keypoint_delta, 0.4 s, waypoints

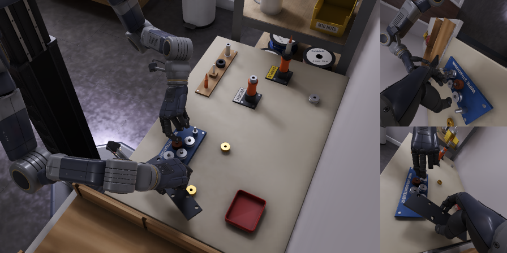R -65 899 492, 5 100 4, 81 -7 58, 40, tips 15 19 124, 24 74 125, 6 74 125, -10 43 56, -22 42 51. L -43 906 674, 37 89 -28, 52 5 85, 38, tips 15 -20 124, 24 -73 125, 6 -74 126, -10 -40 66, -22 -39 60. Base. Camera 1833, -1 80 61, 100 2 0

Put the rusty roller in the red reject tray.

R499509477518500505482501501t502531491i497483496m499485495r500500500l500500500 L475518495521487492506493491t500500500i500500500m500499500r500500500l500500500 B500500500
